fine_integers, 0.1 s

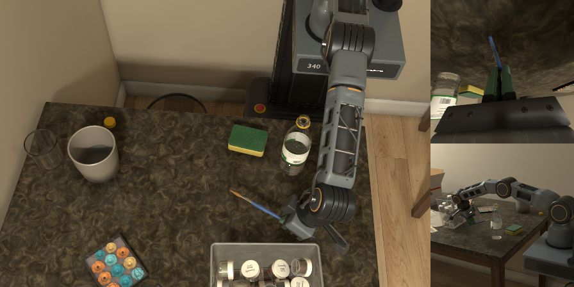R 659 -113 63, -17 -31 -94, 90 -44 -2, 4. Camera 1103 -248 1081, -53 -5 -85, -9 100 0
65931,-11350,6285,24819,15613,-4607,426

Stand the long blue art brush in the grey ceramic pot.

65852,-12772,7031,25079,15096,-4276,22
